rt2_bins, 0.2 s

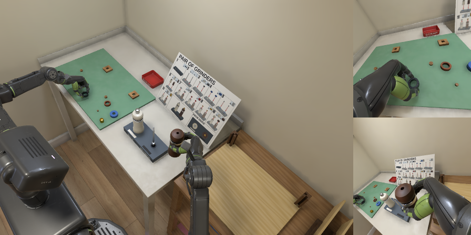R 499 -71 280, -11 81 -58, 99 15 1, 41, tips 16 17 124, 23 73 125, 7 73 124, -10 43 56, -22 42 51. L 429 586 44, 13 -35 -93, -93 -36 0, 17, tips 15 -24 124, 15 -68 125, 7 -44 66, -10 -41 58, -21 -40 53. Base. Camera 82 -447 1113, 46 44 -78, 75 -65 7

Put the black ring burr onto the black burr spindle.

0 128 128 128 128 128 128 186 128 128 128 128 128 128 128 128 128 128 128 128 128 128 128 131 115 157 126 128 130 250 128 128 128 128 128 128 128 128 127 128 128 128 128 127 127 128 128 128
